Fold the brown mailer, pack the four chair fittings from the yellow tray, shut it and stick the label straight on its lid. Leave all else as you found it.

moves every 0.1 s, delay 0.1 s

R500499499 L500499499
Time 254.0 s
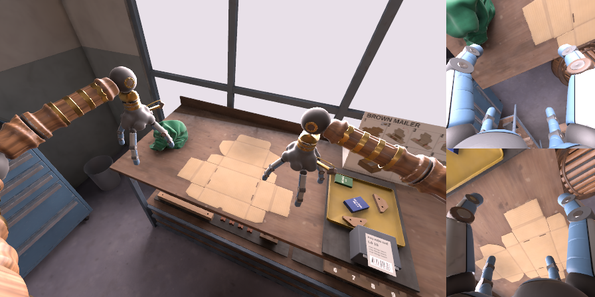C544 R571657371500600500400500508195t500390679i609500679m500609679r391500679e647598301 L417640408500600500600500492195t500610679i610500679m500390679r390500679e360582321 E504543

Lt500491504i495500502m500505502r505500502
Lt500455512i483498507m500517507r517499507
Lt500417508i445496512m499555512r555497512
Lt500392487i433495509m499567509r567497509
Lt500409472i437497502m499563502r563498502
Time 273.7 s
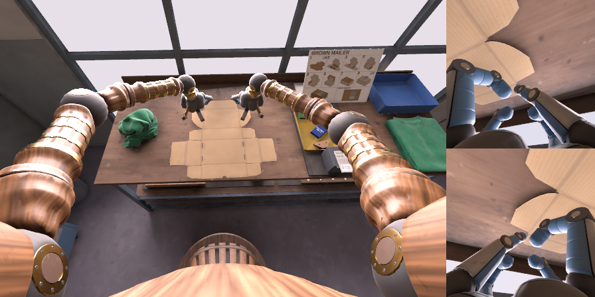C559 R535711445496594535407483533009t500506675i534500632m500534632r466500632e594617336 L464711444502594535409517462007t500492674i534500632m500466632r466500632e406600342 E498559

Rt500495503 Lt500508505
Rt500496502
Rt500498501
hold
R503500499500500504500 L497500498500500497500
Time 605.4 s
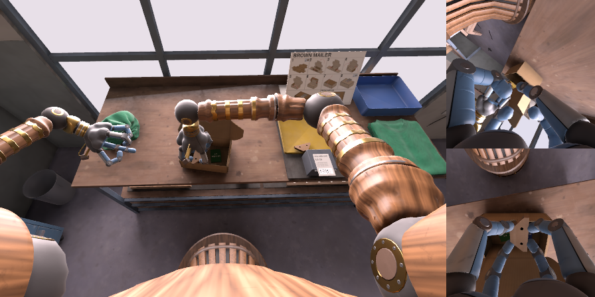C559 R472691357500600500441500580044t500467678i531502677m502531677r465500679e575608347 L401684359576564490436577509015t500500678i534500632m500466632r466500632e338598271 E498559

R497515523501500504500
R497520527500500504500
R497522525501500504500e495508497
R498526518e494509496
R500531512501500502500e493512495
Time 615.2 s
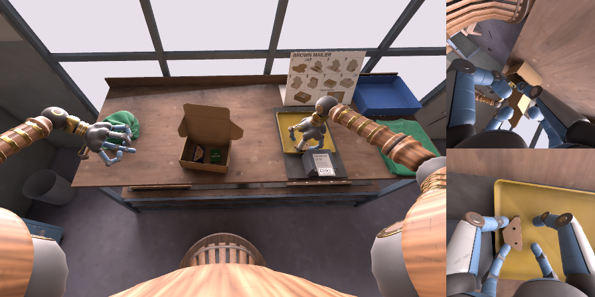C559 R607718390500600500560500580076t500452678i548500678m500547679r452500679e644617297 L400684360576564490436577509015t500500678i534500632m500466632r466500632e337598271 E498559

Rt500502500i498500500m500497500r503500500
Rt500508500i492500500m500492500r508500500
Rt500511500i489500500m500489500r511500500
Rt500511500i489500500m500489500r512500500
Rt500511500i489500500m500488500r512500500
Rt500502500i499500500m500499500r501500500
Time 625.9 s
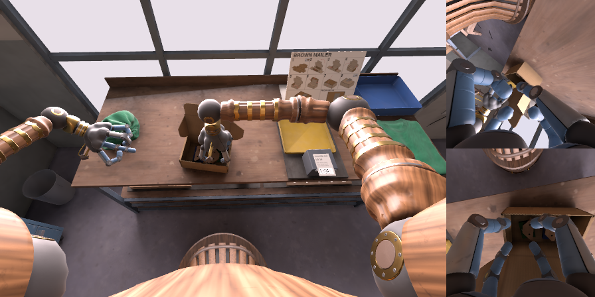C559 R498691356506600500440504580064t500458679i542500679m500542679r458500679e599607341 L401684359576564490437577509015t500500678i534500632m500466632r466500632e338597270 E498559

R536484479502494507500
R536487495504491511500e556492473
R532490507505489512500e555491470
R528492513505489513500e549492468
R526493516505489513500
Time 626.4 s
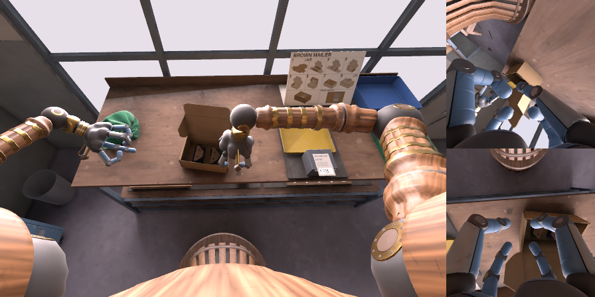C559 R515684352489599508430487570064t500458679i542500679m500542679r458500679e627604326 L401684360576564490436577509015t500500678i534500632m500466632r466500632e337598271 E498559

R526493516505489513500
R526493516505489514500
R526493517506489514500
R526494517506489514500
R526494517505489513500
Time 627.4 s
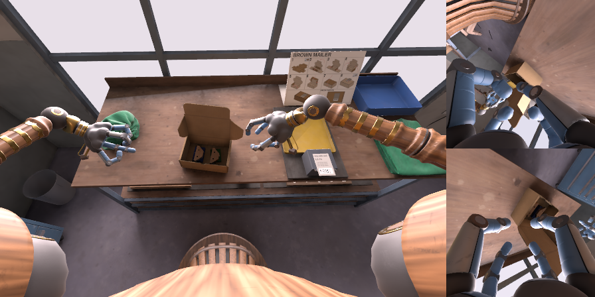C559 R539676371440579511426440531064t500458679i542500679m500542679r458500679e655603291 L400684360576564490436577509015t500500678i534500632m500466632r466500632e337598271 E498559

R525495518506489514500
R525495518506489513500
R524495517506488513500e487522501
R523495517506488513500e485519508
R521495516506490513500e484517512
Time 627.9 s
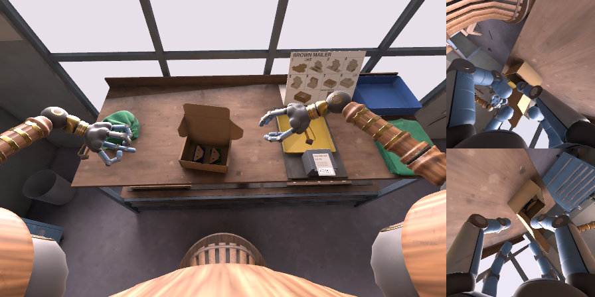C559 R553673382419558502442419506064t500458679i542500679m500542679r458500679e650618285 L400684360576564490436577509015t500500678i534500632m500466632r466500632e337598271 E498559

R513497509504494508500e489510510
hold
hold
hold
R500499499500500500500
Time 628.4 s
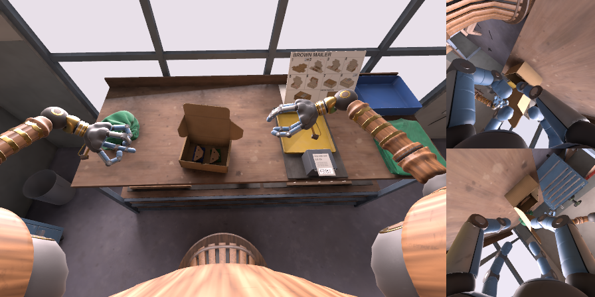C559 R558671385413550498450413498064t500458679i542500679m500542679r458500679e647621287 L400684360576564490436577509015t500500678i534500632m500466632r466500632e337597271 E498559

hold
B498503498
B493513492
B487526483
R497497496 B481537475
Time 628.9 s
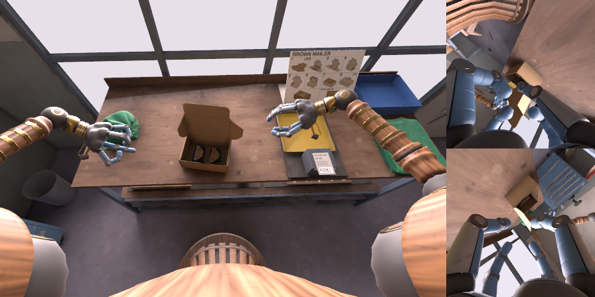C559 R557672384413549498451413498064t500458679i542500679m500542679r458500679e644620283 L400683359576565490436576509015t500500678i534500632m500466632r466500632e334597270 E498559

B476546470
B474550468
B475550467
B477545470
B481536476
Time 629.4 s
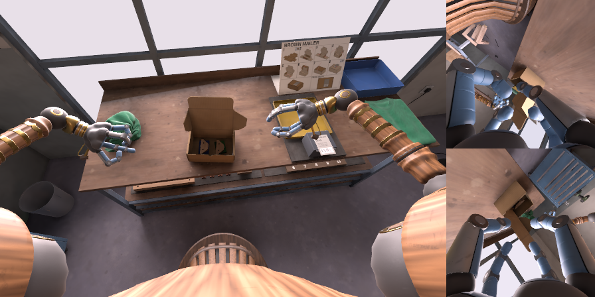C559 R558671385413550498450413498064t500458679i542500679m500542679r458500679e646621285 L401684360576564490437577509015t500500678i534500632m500466632r466500632e336598272 E498559

B488524483
B495511492
hold
hold
hold
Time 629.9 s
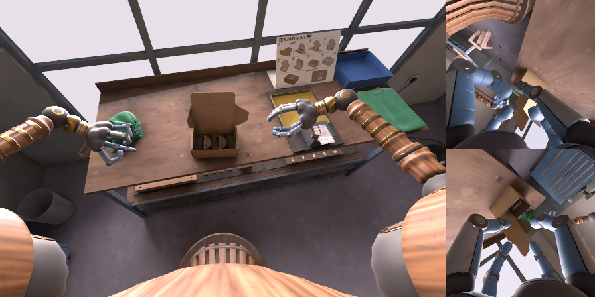C559 R558671385413550498450413498064t500458679i542500679m500542679r458500679e648621287 L401684360576564490436577509015t500500678i534500632m500466632r466500632e338598272 E498559

hold
hold
hold
hold
hold
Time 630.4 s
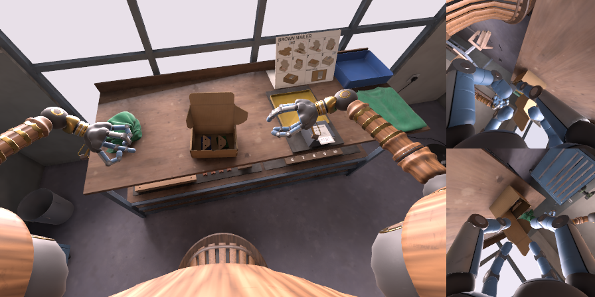C559 R558671385413550498450413498064t500458679i542500679m500542679r458500679e647621287 L400684360576564490436577509015t500500678i534500632m500466632r466500632e337598271 E498559

hold
L513491512500497497500
L524484525500494494500
L528482530500493493500e509509518
L528482530500492492500e508507517
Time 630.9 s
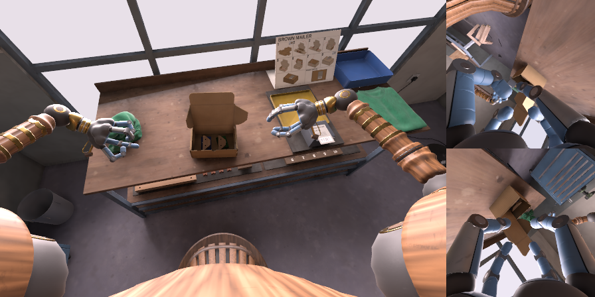C559 R558671385413550498450413498064t500458679i542500679m500542679r458500679e647621287 L407679367580560494441580505015t500500678i534500632m500466632r466500632e339600275 E498559

L529481529500492492500
L526482527500493493500
L516489516500495495500
L505496505
hold
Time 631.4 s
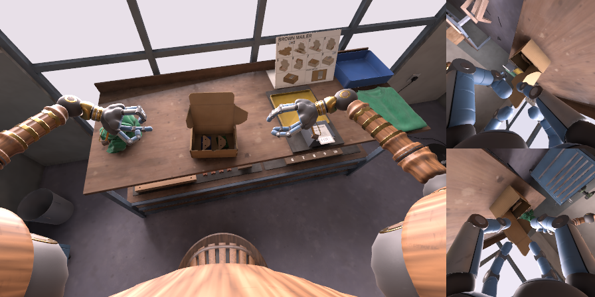C559 R557671385413550498450413498064t500458679i542500679m500542679r458500679e647621286 L419671380586550502450586498015t500500678i534500632m500466632r466500632e342604280 E498559

hold
hold
hold
R500502499 L500502499
R500508499e498509503 L500508499e501507504
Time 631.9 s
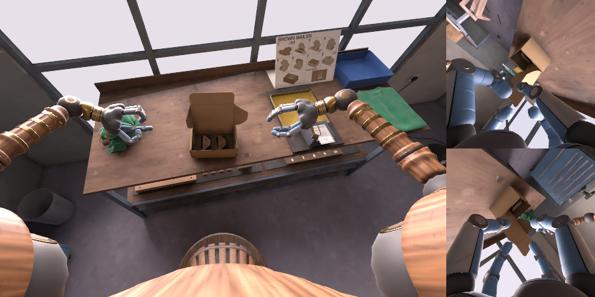C559 R558671385413550498450413498064t500458679i542500679m500542679r458500679e647621287 L419671381587550503450587498015t500500678i534500632m500466632r466500632e343604280 E498559

R500516499e499517503 L500516499e501515504
R500521499e499522503 L501521499e501522504
R500520499e499522503 L501520499e502522503
R501516499e499518503 L500516499e501519503
R501509499e499511503 L500508498e501511503
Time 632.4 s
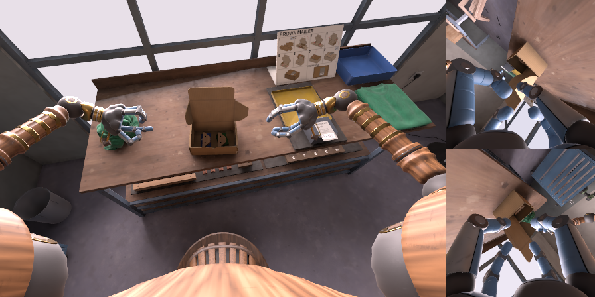C559 R557672385413550498450413498064t500458679i542500679m500542679r458500679e647622287 L419672381587550503450587498015t500500678i534500632m500466632r466500632e342605280 E498559

Le501504503
R500499498
hold
hold
L500500500
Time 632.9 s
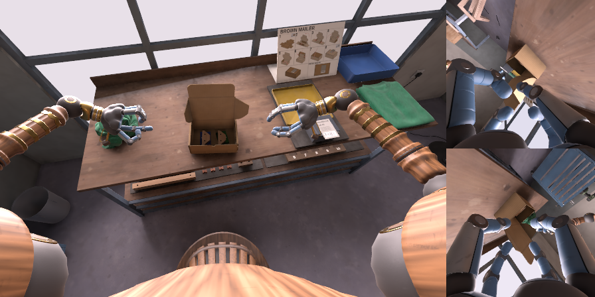C559 R558671385413550498450413498064t500458679i542500679m500542679r458500679e647621287 L419671380587550503450587498015t500500678i534500632m500466632r466500632e342603280 E498559

Rt500505500i499500501m500500501r500500502
Rt500523500i493501503m499493503r503501505
Rt500547494i499503509m499499509r507503509
Rt500561482i491505509m499491509r507503509
Rt500548480r509503505
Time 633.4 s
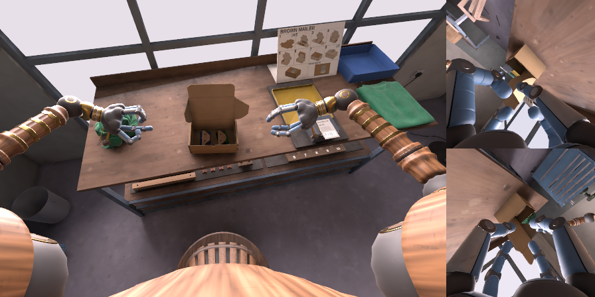C559 R557671385413550498450413498030t500491678i541502686m500541686r460502687e647621287 L419671381587550503450587498015t500500678i534500632m500466632r466500632e342603280 E498559

Rt500524486
Rt500507495m500494500
Ri496500498m500495498r504500498
Rt500497503i492498490m500492489r508498490
Rt500483512i495496468m500493469r505497468
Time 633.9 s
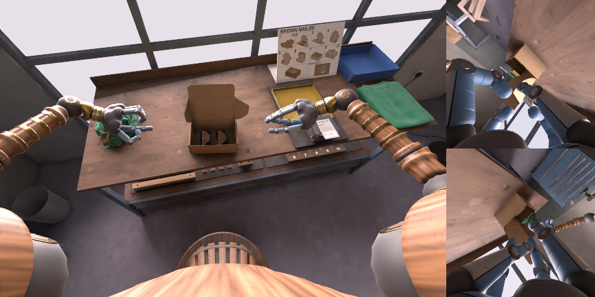C559 R558671385413550498450413498000t500525663i530505688m499532689r470504688e647621287 L419671381587550503450587498015t500500678i534500632m500466632r466500632e342603280 E498559

Rt500475516i501495451m501502450r498497451
Rt500478514i512497456m501504455r490498459
Rt500484510m501498468r489499478
Rt500494503m500504488
Ri504500497m500503496r495500496
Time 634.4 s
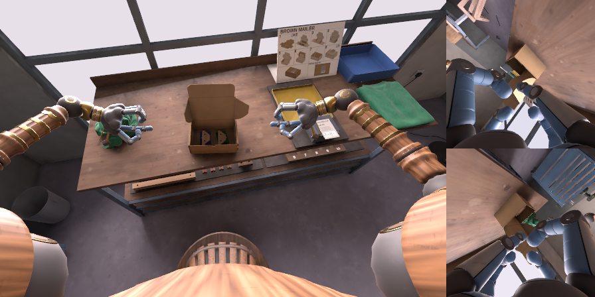C559 R558671385413550498450413498009t500503677i532500634m500532636r469500637e647621287 L419671381587550503450587498015t500500678i534500632m500466632r466500632e342603280 E498559

Rm500502497r497500496
R497500510500500502500 L511501495500500503500
R492501527500500505500 L526503489500500507500
R491501527500500505500r500500499e481503529 L536504486500500509500e496483506
R495500513 L538505486500500510500
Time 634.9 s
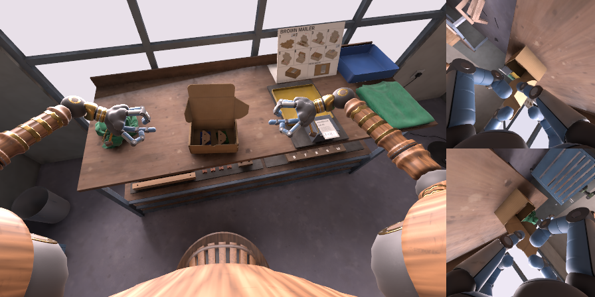C559 R555671392411546497454411498015t500500679i534500632m500534632r466500633e642622295 L427673378583556503444583498015t500500678i534500632m500466632r466500632e341600281 E498559

L539507489500500511500
L539510493500500510500e506481529
L537513499500500510500
L536516503499500510500
R497500511500500502500 L536517505499500510500e520482544
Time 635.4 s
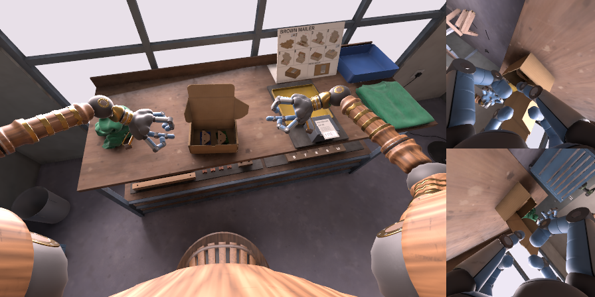C559 R554671394411545498455411498015t500500679i535500632m500534632r466500632e641622295 L447680375571571502429571498015t500500678i534500632m500466632r466500632e344589295 E498559

R492501528499500505500 L536517505500500510500e524479547
R488501538499500506500 L525515504501500508500
R486501540500500507500 L510512502
R480500534500500507500e463498539 L500510499
R472499526500501506500e466497534 L498510498
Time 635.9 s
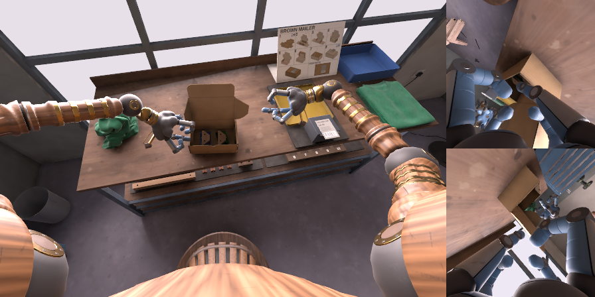C559 R549672411406535496465406499015t500500679i535500632m500534632r466500632e625622313 L459689377561579502421561498015t500500678i534500632m500466632r466500632e352584308 E498559

R467498511 L499509499
R463499493501501501500 L500509499
R473498487 L501507499t500500501
R489498492 L501504499t500502502
Lt500506504
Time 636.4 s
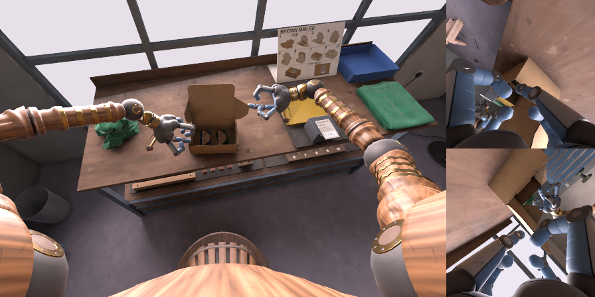C559 R534672413405531497469405499015t500500679i535500632m500534632r466500632e621626315 L459693377562579502421562498009t500494675i534500632m500466632r466500632e353588309 E498559

Lt500508504
Lt500509505
Lt500510505
hold
R499499499
Lt500513507
hold
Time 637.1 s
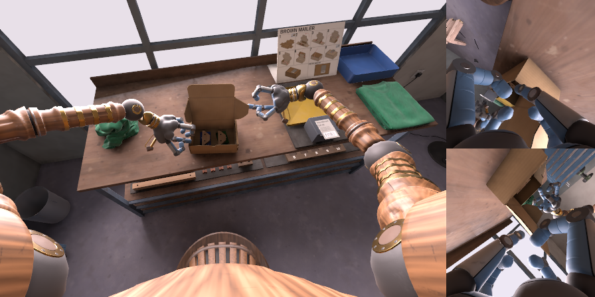C559 R533672414405531497469405499015t500500679i535500632m500534632r466500632e621626315 L459693377561579502421562498009t500494675i534500632m500466632r466500632e353588309 E498559

Lt500514507
Lt500515508
R500499498 Lt500516508
R498499494 Lt500515508
R496500491e503500498 Lt500517509
R496500490
R497498490 Lt500519509
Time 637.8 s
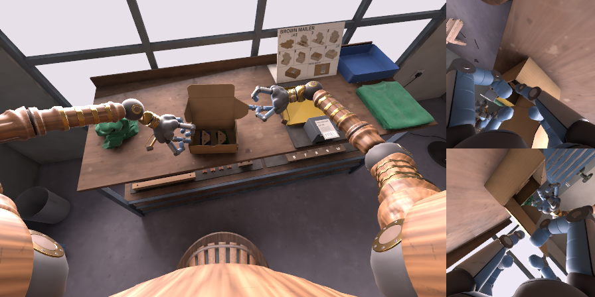C559 R532672411405531497469405499015t500500679i535500632m500534632r466500632e623626313 L459693377562579502421562498011t500496677i534500632m500466632r466500632e353588309 E498559

R496499488
R495500487 Lt500520509
R494499488 Lt500520510
R492499488 Lt500521510
R492499489t500501500
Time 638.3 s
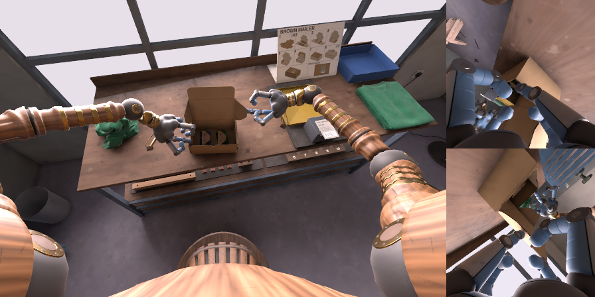C559 R529672405405531498469405499015t500499679i535500632m500534632r466500632e625630308 L459692377562579502421562498012t500497677i534500632m500466632r466500632e353588309 E498559

R491500490 Lt500524510
R490500491t500501499e500501500 Lt500521509
R489499492t500499500
R488498494t500499500 Lt500522509
R488500494 Lt500523510
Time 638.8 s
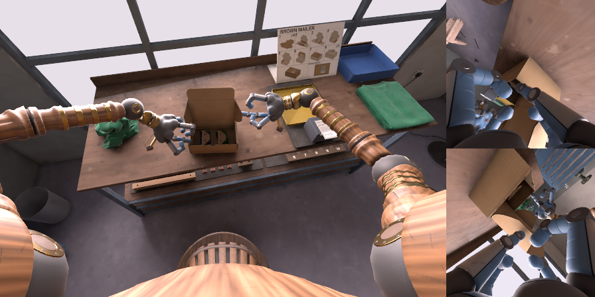C559 R524671401405531498469405499015t500500679i535500632m500534632r466500632e626631306 L459692378562579502421562498012t500497677i534500632m500466632r466500632e353588309 E498559

R487500495
R487499496 Lt500523510
R488499498t500501500 Lt500524510
R493500499
R510499501e502496503 Lt500524510
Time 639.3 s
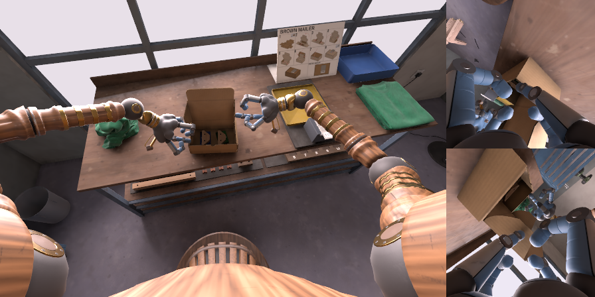C559 R518672399405531497469405499014t500500679i535500632m500534632r466500632e624632306 L459692378562579502421562498013t500498677i534500632m500466632r466500632e353588309 E498559

R529498504t500499500e507493501
R538498508t500499500e506492502
R537499510e503492506 Lt500522510
R535500512e501491509
R531500513e499492511 Lt500522510
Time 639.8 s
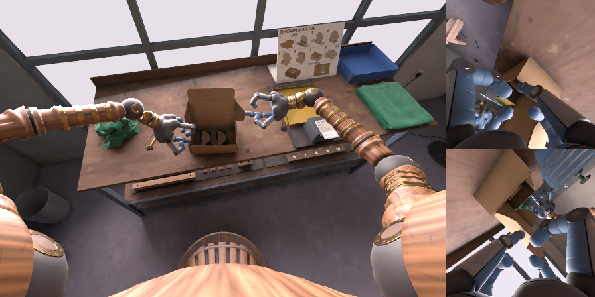C559 R534671403405531497469405499015t500499679i535500632m500534632r466500632e628628307 L459692378562579502421562498014t500499677i534500632m500466632r466500632e352588309 E498559

R517499507
R504500501t500501500 Lt500522510
R500499499 Lt500522510
hold
R499499500500500501500 L498502499500500500500t500521510
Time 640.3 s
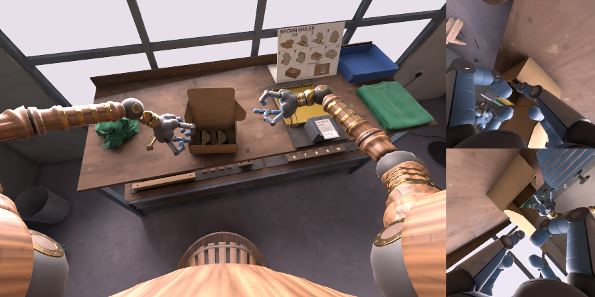C559 R541671406405531497469405499014t500500679i535500632m500534632r466500632e628627308 L459692378562579502421562498013t500499677i534500632m500466632r466500632e353588309 E498559

R497500502502499502500 L490488499500500496500e493504489
R495500504505499504500 L479476499500501492500t500521509
R494499504506499505500 L468474502500501488500t500515506
R493499502506499505500 L462477507500500484500t500490496e489534463
R494499503506500504500 L462481513500500482500t500482493
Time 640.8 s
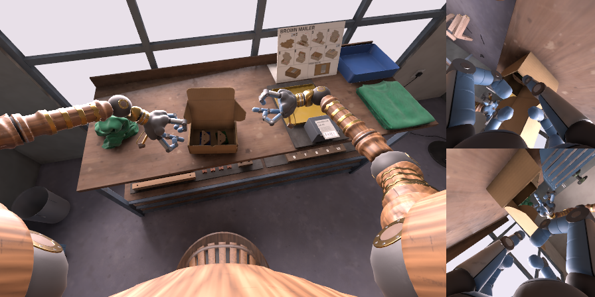C559 R539671407403525498475403492014t500500679i535500632m500534632r466500632e624630308 L450682378572570502430572498036t500521687i534500632m500466632r466500632e346595294 E498559

R496500504505500504500 L466484520501500482500t500483493
R496500505505499505500 L473488529501500481500t500491496e519538503
R496500505505499505500 L479491535501501481500t500496498e527533519
R496500505505499505500 L488492536503501482500e532529527
R495500503506499505500 L495493534506501483500
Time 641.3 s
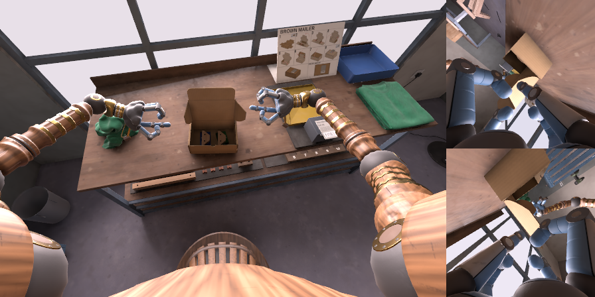C559 R536671411401517498484403482014t500500679i535500632m500534632r466500632e618632312 L435675393591542502458591500015t500501679i534500632m500466632r466500632e355613295 E498559

R495499503506500505500 L503494529509502485500
R496500503505500505500 L510496523512502486500e540528525
R496499504506499504500 L514496519513501487500e541528522
R495499504506499504500 L516498517514502488500e543520524
R495499504505499505500 L517497517515502489500e544513529
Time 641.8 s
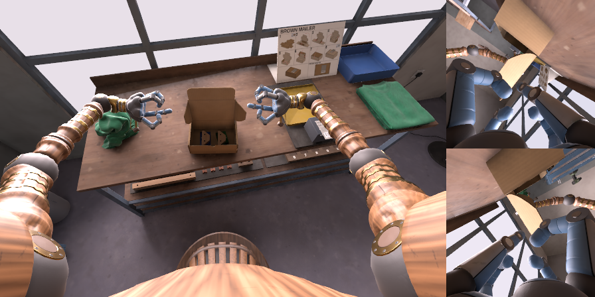C559 R533671413400508498493405470014t500500679i535500632m500534632r466500632e612634315 L438671408599516503484597520015t500500679i534500632m500466632r466500632e375626308 E498559

R496500503505500505500 L517498514513502490500e543507530
R497499501 L511499507507501494500e528502520
Le513499509
hold
hold
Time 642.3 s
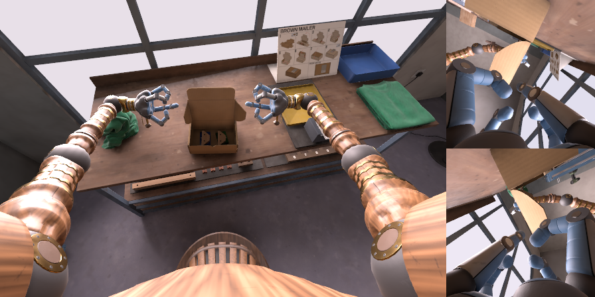C559 R532671415400503498498406465014t500500679i535500632m500534632r466500632e608634316 L444671413600504502496594534015t500500679i534500632m500466632r466500632e386629314 E498559

R500499499
hold
hold
R500500499
hold
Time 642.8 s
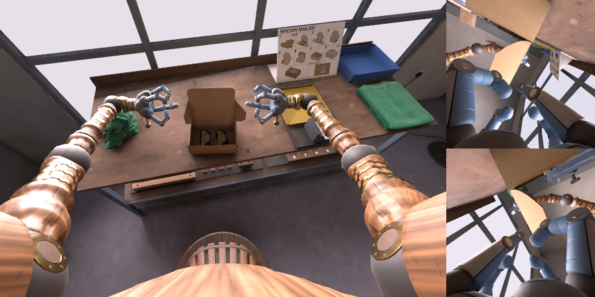C559 R532671415400503498498406465014t500500679i535500632m500534632r466500632e608634317 L444671413600504502496594534015t500500679i534500632m500466632r466500632e386629315 E498559

hold
R498498498 L502499498
R490498498 L512499499
R480499498 L522498499
R475500498e490500508 L525498499
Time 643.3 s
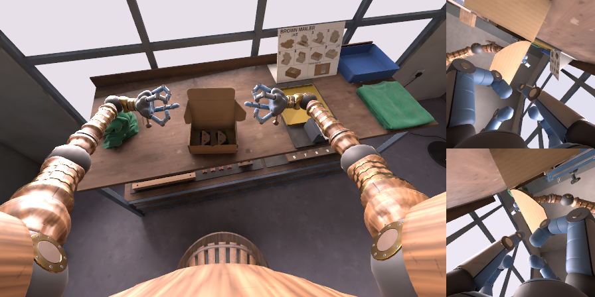C559 R529671415400503498498406465014t500500679i535500632m500534632r466500632e607635317 L447671413600504502496594534015t500500679i534500632m500466632r466500632e387630314 E498559

R475499499500500500500 L524498499
R479498498 L522499499
R482499497 L519500498501499500500e505502502
R484499497501500500500 L517499498
R483499497502500500500 L516499498501500500500
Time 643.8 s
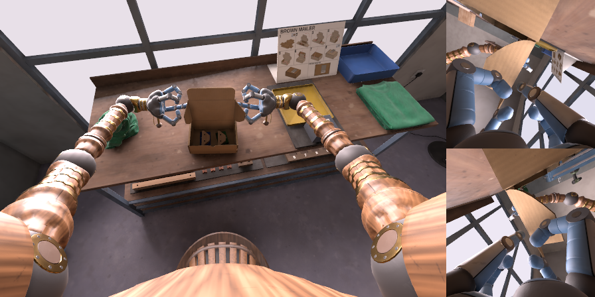C559 R517671415400503497498406465014t500500679i534500632m500534632r466500632e603636318 L459671413600504502495594535015t500500679i534500632m500466632r466500632e388633312 E498559

R483499497 L516499498501500500500
R483499497501500500500 L517499498
R483499497 L517499498502500500500
R484500496502501500500i500499501e494502503 L517500497503500500500
R488502492508500500500e497504498 L514502492507500500500
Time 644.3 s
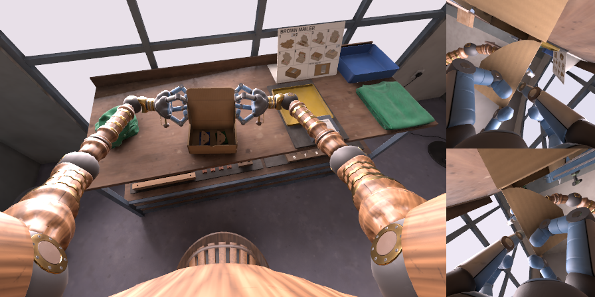C559 R509671414400503497498407463014t500500679i535500632m500534630r466500632e601638318 L467671413600503502496593538014t500500679i534500632m499466630r466500632e391635312 E498559

R490504487513500500500i499500501m500500502e499508493 L512504487513500501500m501500502e499508491
R491505485515500499500m500500504 L511505485515500502500i500499501m501500505
R491505484516501498500m501499504 L511505485516500503500m502501505
R491505485516501498500i500499500m501498505 L511505486516500503500m503501506
R491506486516501498500m502498503 L511506486516499503500m503502506
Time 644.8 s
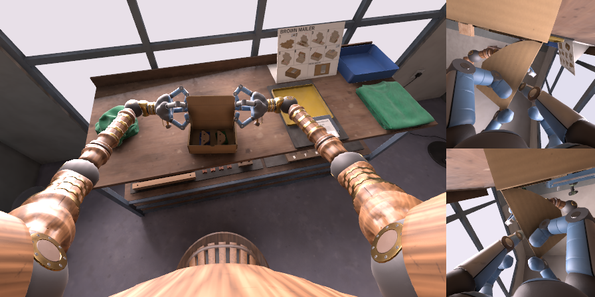C559 R508671409400502497501419441016t500500679i534500632m499536629r466500632e603643312 L467671408600501502498581559016t500500679i534500632m499465629r466500632e389640306 E498559

R491507486516501499500m502497503 L511507486516499503500m503502506
R491507486516501499500m502497504e500509488 L511507486516499503500m503503506e499509487
R491508487516501498500m502496504 L512508487516499504500m503503505
R491509487517501498500m502496504 L512509488516499504500m503503505
R491509487517501499500m502496504 L512510488516499503500i500501499m503502506
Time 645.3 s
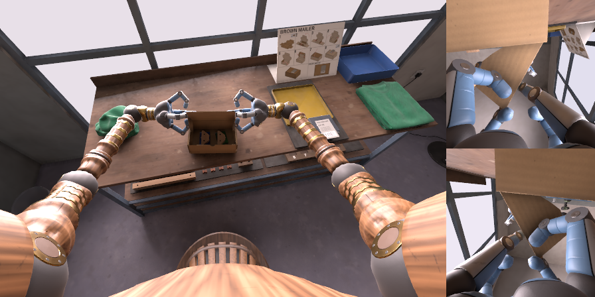C559 R508673402400502496502440420015t500500679i534499632m500535631r466500632e603647306 L467673401600502501498559580014t500500679i534499633m500466630r466500632e389645299 E498559

R491509487516502499500i501501501m501497505 L512509488516499502500
R491508487516502499500 L511509488516498502500m502499508
R491509487515502499500m501500506e498509487 L510509487515498502500m500499508e502510486
R492509487511502499500m501501506 L510509486511499502500m500498507e501509487
R492511485506502499500m501501506 L510511486506499501500t500498499i504501503m499498507e505511487
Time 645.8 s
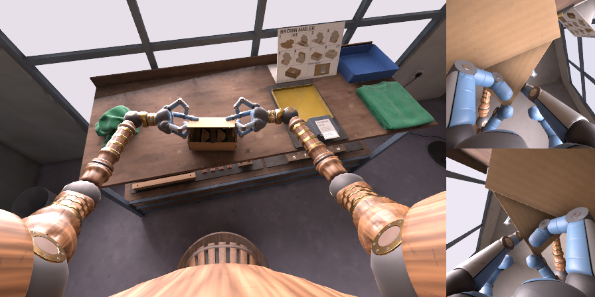C559 R508677396400503496503465406010t500500679i532500631m500530631r466500632e603651300 L468677395600504501497534594012t500502680i530499629m504470631r466500632e389649293 E498559

R492513485503502500500t500499500 L510513485t500497498i504501504e508512487
R491513486t500499500m500502504 L511514485m498497505e509511489
R490511490i505500505m499504504 L511512489t500495497m497497505
R490508493t500501499m499505504 Lt500493496i509501508m496496504
R490507494499501504500t500502499i509501509m498503503 L512508495t500492496i511500510m495496504
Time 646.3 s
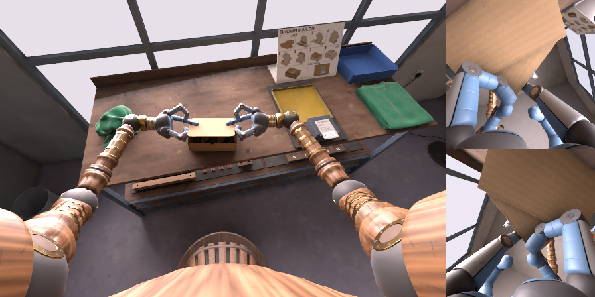C559 R509680393400507497501470405013t500498680i526499625m501531635r466500632e604653296 L467680392600507501496530595016t500504681i525500624m506469634r466500632e388651290 E498559

Ri510501510m498504502 Lt500492495i513500511m494496504
Rt500502499i512501511m498504502 Lt500491495i514501512m493495504
Ri513501512 Li515501512m493495503
R494506495t500502499i514501511m499503501 L508507495t500491495i516501513m492495503
R506505496499503505500t500502499i515500512m499503500 L496506497499499495500t500491495i517502514m492496502
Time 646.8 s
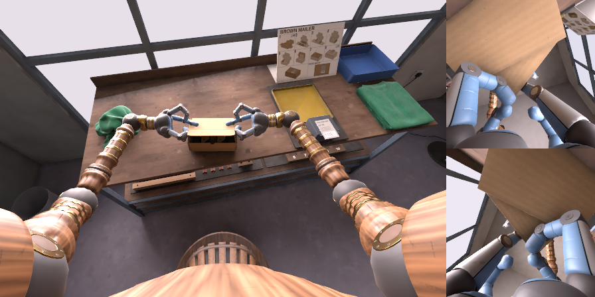C559 R509680393400508496501470405016t500499679i526500626m500535636r466500632e604653296 L467680392600508501497530595017t500502680i526499625m503465635r466500632e388650290 E498559

R519503498i516500512m500501498 L483504500499500495500t500491495i517502513m491498501e508503505
R527500502500503505500i515499511m501499496 L475501502t500495497i517502511m498501497e509502507
R530496504i504499501m501498497 L471497503500500496500t500498499i506501503m503503496e506498509
R531494504499501502500t500499500i495500495 L469494503499500498500t500501500i494499495m505503497e501493511
R530494504498500501500i492500493 L469494504498500499500t500503502i492499493e497490513
